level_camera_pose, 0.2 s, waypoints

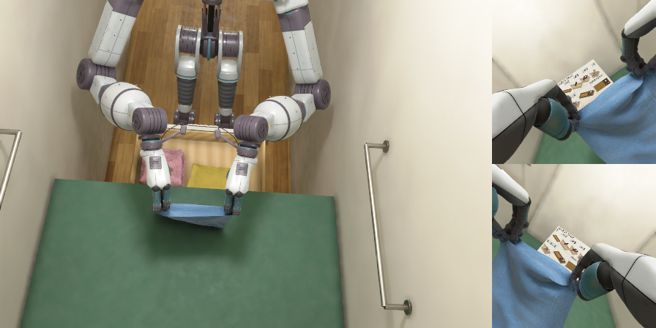R -109 1339 546, 6 91 -40, 12 -40 -91, 0, tips 22 62 149, 30 75 153, 6 74 153. L 103 1341 540, -5 92 -40, 10 40 91, 0, tips 22 -54 151, 31 -70 154, 6 -65 152. Base. Camera 2385, 10 88 46, 99 -11 0
R473835386506591460512460409000t500500500i500500500m500500500 L526835385495592460510540591000t500500500i500500500m500500500 B500500500

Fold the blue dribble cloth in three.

R473829389506590456512456411000t502512494i500490497m501495498 L526830387495590456510544589000t502483493i499517493m501503499
